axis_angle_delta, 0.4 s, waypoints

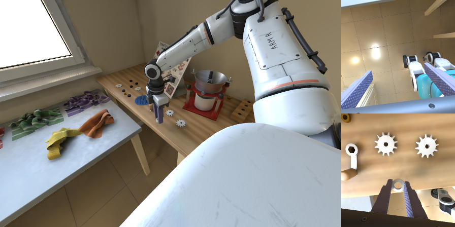R 462 -315 43, 1 0 -100, -97 26 0, 29. L 257 270 308, 0 0 -100, 0 -100 0, 128. Base. Head -46 43. Camera 128 -59 468, 51 -52 -68, -72 -70 0

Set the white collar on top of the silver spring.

right position: -0.7 -2.7 11.9; rotation: -0.50 0.43 -0.75 0.6; gripper: 2.2
base: 0.0 0.0 0.0
head: 0.1 0.0
